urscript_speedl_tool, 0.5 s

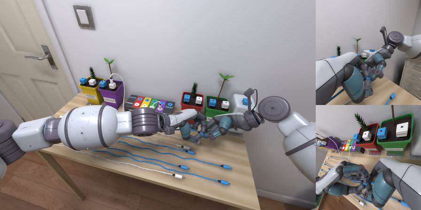R 190 468 360, -80 43 -42, -7 64 77, 0, tips 24 44 133, 27 70 136, 9 56 78. L 186 463 369, 67 72 -17, -53 32 -78, 1, tips 24 -42 132, 27 -70 136, 9 -56 88. Base. Camera 578, 1 65 76, 100 -2 0

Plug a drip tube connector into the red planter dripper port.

speedl(in_tool([-0.006, 0.000, -0.002, 0.00, 0.00, 0.00]), a=5) # right
rq_move(253) # right
set_thumb([-0.006, -0.034, 0.015]) # right
set_index([-0.007, 0.036, 0.021]) # right
set_middle([0.000, 0.000, 0.000]) # right
speedl(in_tool([0.000, 0.000, 0.000, 0.00, 0.00, 0.00]), a=5) # left
rq_move(255) # left
set_thumb([0.000, 0.000, 0.000]) # left
set_index([0.000, 0.000, 0.000]) # left
set_middle([0.000, -0.002, -0.003]) # left
set_base([0.000, 0.000, 0.000])
